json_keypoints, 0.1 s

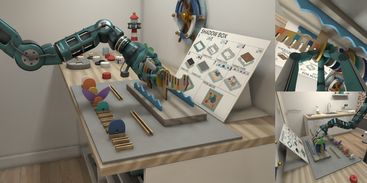R 555 467 133, 50 56 -66, -75 66 -1, 17, tips 0 -21 152, 14 8 152, -11 7 150. Base. Camera 970 -477 406, -44 84 -32, 89 47 0
{"arm": {"points": [494.2, 399.9, 211.6, 568.5, 455.1, 133.1, 540.7, 479.4, 132.5], "thumb": [0.0, -20.7, 152.3], "index": [14.2, 8.2, 151.9], "middle": [-11.4, 6.6, 149.6]}, "base": [0.0, 0.0, 0.000]}

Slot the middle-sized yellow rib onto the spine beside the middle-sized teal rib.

{"arm": {"points": [491.0, 399.7, 213.2, 568.7, 452.1, 135.0, 534.1, 482.2, 134.2], "thumb": [0.0, -19.7, 152.3], "index": [14.8, 9.1, 152.1], "middle": [-23.9, 13.6, 153.6]}}
